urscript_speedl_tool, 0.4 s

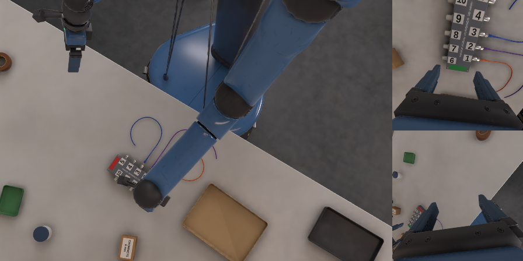R -356 1136 384, -32 88 -34, -23 28 93, 94. L -121 1272 -8, 0 100 0, 55 0 83, 78. Base. Camera 1326, 0 99 14, 100 0 0

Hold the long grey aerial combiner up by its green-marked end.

speedl(in_tool([0.000, 0.000, 0.000, 0.00, 0.00, 0.00]), a=5) # right
rq_move(0) # right
speedl(in_tool([0.000, 0.002, 0.082, 0.00, 0.00, 0.00]), a=5) # left
rq_move(43) # left
set_base([0.000, 0.000, 0.000])
